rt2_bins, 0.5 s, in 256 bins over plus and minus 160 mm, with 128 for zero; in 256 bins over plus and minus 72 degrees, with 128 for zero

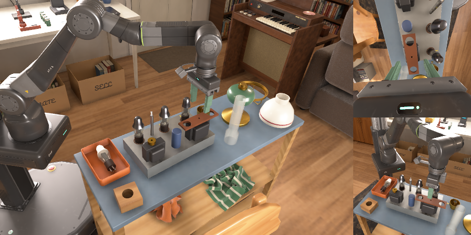R 741 11 200, 0 0 -100, -67 74 0, 62. Camera 738 -740 747, -8 77 -64, 99 14 5

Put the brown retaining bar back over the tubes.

0 131 129 108 128 129 130 111
